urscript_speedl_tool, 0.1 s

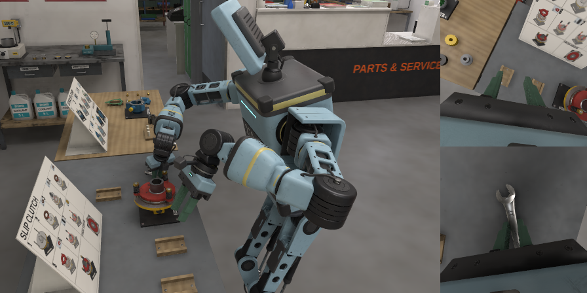R -253 840 1411, -23 93 30, 78 0 62, 18. L -95 601 829, -46 86 -22, -44 0 90, 45. Base. Camera 855, 1 44 90, 100 -2 0

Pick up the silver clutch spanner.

speedl(in_tool([0.022, 0.000, -0.052, 0.00, 0.00, 0.00]), a=5) # right
rq_move(254) # right
speedl(in_tool([0.000, 0.000, 0.000, 0.00, 0.00, 0.00]), a=5) # left
rq_move(151) # left
set_base([0.000, 0.000, 0.00])
